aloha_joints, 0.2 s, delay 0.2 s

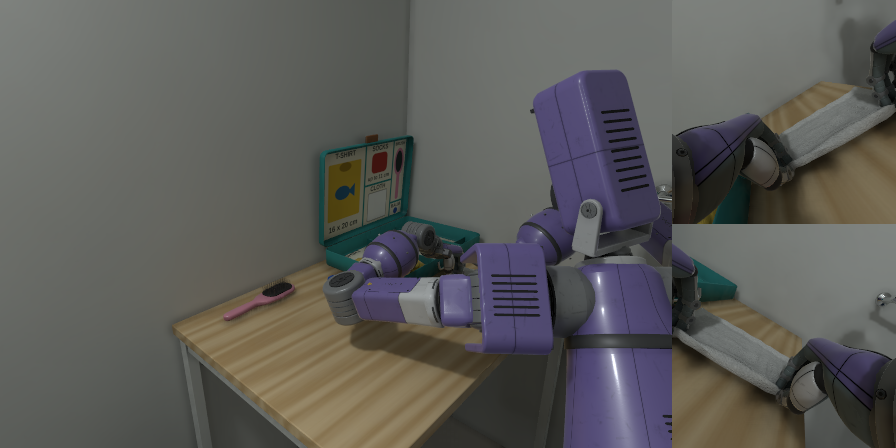R joints 146 -1 -109 118 75 -110 159, 445 19 23, 24 -9 -97, 72 -65 24, 3, tips 14 41 123, 21 59 125, 4 60 125, -13 56 121. L joints 93 59 -52 109 81 -52 1, 570 157 23, 11 -22 -97, -72 65 -24, 2, tips 17 -40 123, 21 -58 126, 4 -57 125, -12 -54 121. Torso joints 246. Base. Camera -564 406 581, 94 8 -33, 7 -100 -2
[1.624, 1.038, -0.899, 1.909, 1.419, -0.910, 0.012, 0.03, 0.017, -0.040, 0.123, 0.021, -0.058, 0.126, 0.004, -0.057, 0.125, -0.012, -0.054, 0.121, 2.551, -0.026, -1.901, 2.059, 1.315, -1.921, 2.774, 0.03, 0.014, 0.041, 0.123, 0.021, 0.059, 0.125, 0.004, 0.060, 0.125, -0.013, 0.056, 0.121, 0.246, 0.000, 0.000, 0.000]

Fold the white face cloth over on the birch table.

[1.651, 1.038, -0.906, 1.913, 1.419, -0.970, 0.028, 0.20, 0.015, -0.031, 0.124, 0.021, -0.063, 0.125, 0.004, -0.063, 0.125, -0.012, -0.064, 0.121, 2.574, -0.018, -1.887, 2.057, 1.358, -1.875, 2.765, 0.20, 0.015, 0.030, 0.125, 0.021, 0.063, 0.126, 0.004, 0.063, 0.125, -0.012, 0.063, 0.121, 0.245, 0.000, 0.000, 0.000]
